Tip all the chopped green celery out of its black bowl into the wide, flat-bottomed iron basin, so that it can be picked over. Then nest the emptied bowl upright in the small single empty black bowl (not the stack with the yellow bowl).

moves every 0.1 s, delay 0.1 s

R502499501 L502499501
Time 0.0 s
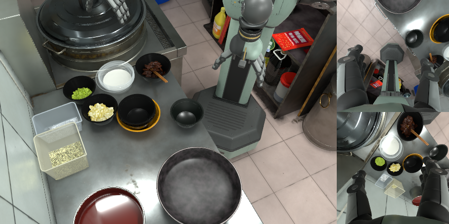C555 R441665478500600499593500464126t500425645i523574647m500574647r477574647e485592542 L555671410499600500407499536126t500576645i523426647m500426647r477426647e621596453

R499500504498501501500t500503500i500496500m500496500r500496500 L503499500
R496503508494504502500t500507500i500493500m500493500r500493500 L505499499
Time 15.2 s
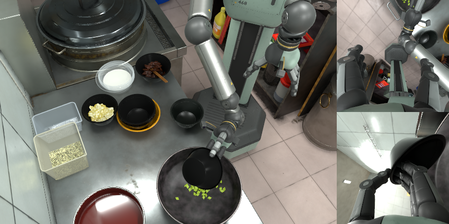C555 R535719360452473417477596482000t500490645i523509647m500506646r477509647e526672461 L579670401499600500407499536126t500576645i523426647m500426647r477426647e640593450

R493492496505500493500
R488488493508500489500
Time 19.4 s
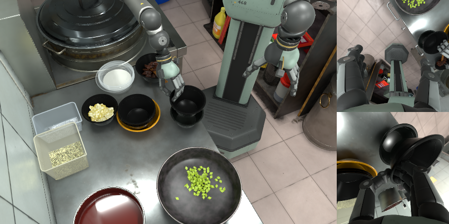C555 R503732433524586454587461471000t500490645i523510647m500506646r477509647e454676532 L578670401499600500407499536126t500576645i523426647m500426647r477426647e640593450

hold
R502499500
hold
R502499500
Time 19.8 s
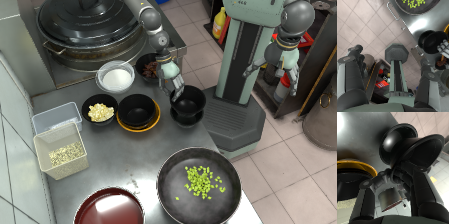C555 R503732433524586454587461471000t500490645i523510647m500506646r477509647e454676531 L578670401499600500407499536126t500576645i523426647m500426647r477426647e640593450

hold
hold
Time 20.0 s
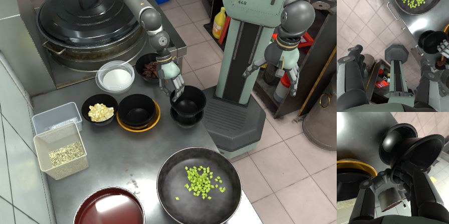C555 R503732433524586454587461471000t500490645i523510647m500506646r477509647e454676531 L578670401499600500407499536126t500576645i523426647m500426647r477426647e640593450

R503507498
R504516496499500501500
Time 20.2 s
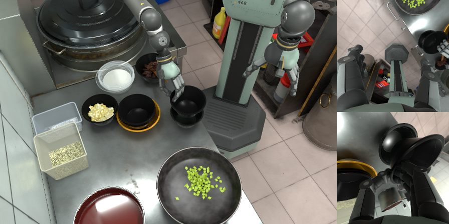C555 R503732433524586454587461471000t500490645i523510647m500506646r477509647e454676531 L578670401499600500407499536126t500576645i523426647m500426647r477426647e640593450

R503522496
R502523498
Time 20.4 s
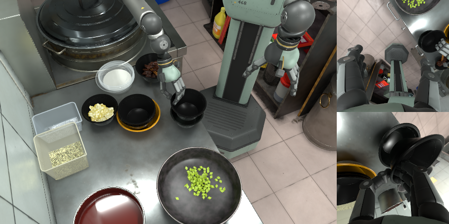C555 R504737431523586454588461472000t500490645i523510647m500506646r477509647e455678531 L578670401499600500407499536126t500576645i523426647m500426647r477426647e640593450

R502520500
R501516501
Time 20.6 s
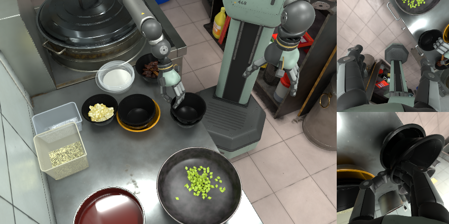C555 R504742431523586454588461472000t500490645i523510647m500506646r477509647e455680530 L578670401499600500407499536126t500576645i523426647m500426647r477426647e640593450

R501512501
R501508501
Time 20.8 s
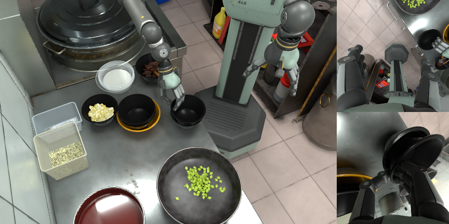C555 R504746431523586454588461472000t500490645i523510647m500506646r477509647e456682531 L578670401499600500407499536126t500576645i523426647m500426647r477426647e640593450

hold
hold
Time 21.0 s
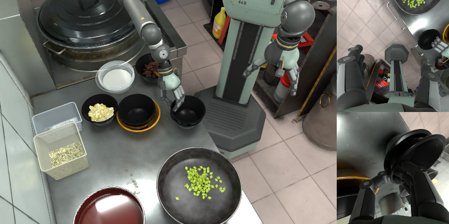C555 R504747431523586453588461472000t500490645i523510647m500506646r477509647e456682531 L578670401499600500407499536126t500576645i523426647m500426647r477426647e640593450

hold
Rt500506498i500495498m500498499r500495498
R502500501t500499500i500499500m500499500r500499500
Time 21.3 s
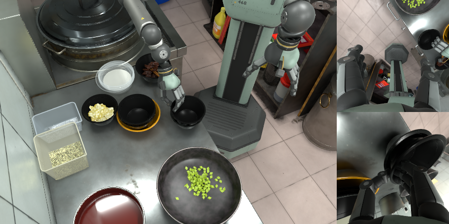C555 R504747431523585453588461472000t500490645i523510647m500506646r477509647e456682531 L578670401499600500407499536126t500576645i523426647m500426647r477426647e639593450

R502499501i500501500m500501500r500501500
R501498501t500499500
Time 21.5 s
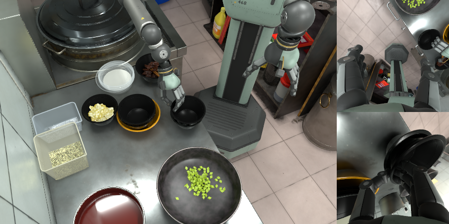C555 R504747431523586453588461472000t500489645i523510647m500506646r477510647e456682531 L578670401499600500407499536126t500576645i523426647m500426647r477426647e639593450

R501497500t500499500i500501500m500501500r500501500
R501496500t500499500i500501500m500502500r500501500
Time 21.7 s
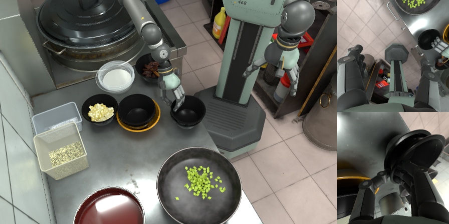C555 R504746431523586454588461472001t500488645i523511647m500507646r477511647e456682531 L578670401499600500407499536126t500576645i523426647m500426647r477426647e639593450

R501494501t500495500i500505500m500506500r500505500
R500490501t500490499i500508499m500510500r500509499
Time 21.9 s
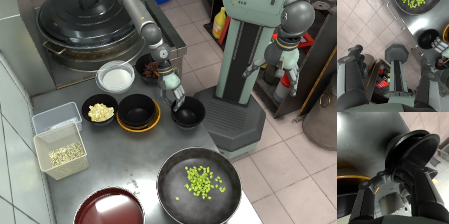C555 R504746431523586454588461472003t500488645i523512647m500508646r477511647e456682531 L578670401500600500407499536126t500576645i523426647m500426647r477426647e639593450

R499483502t500488500i500510500m500513501r500510500
R498475502t500488500i500511500m500513501r500511500
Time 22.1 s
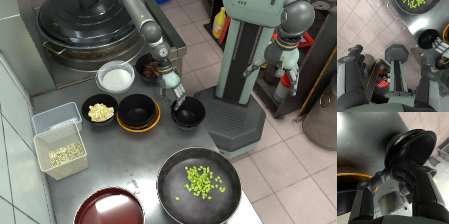C555 R504743431523586454588461472014t500482645i523517647m500514646r477516646e456681531 L578670401499600500407499536126t500576645i523426647m500426647r477426647e640593450

R497465502t500488500i500511500m500513500r500511500
R496458502t500490500i500510500m500511500r500510500e497482497
